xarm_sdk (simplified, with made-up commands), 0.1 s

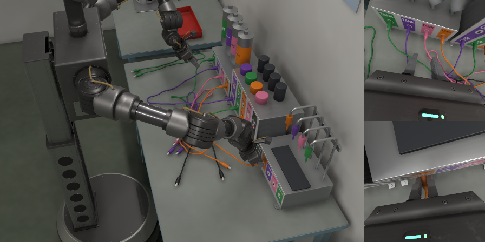R 672 -351 57, 49 0 -87, 0 -100 0, 15. L 549 234 162, 58 0 -82, 0 -100 0, 34. Base. Camera 113 -1380 1420, 16 69 -70, 97 -22 -1
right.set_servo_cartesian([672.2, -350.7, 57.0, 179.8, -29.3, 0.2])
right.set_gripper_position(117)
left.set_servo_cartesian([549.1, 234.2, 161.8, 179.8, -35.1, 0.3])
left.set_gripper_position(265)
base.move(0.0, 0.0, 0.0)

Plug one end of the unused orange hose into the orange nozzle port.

right.set_servo_cartesian([689.8, -350.2, 57.8, 179.8, -29.4, 0.3])
right.set_gripper_position(0)
left.set_servo_cartesian([553.3, 234.9, 159.3, 179.8, -34.8, 0.3])
base.move(0.3, 0.0, 0.0)
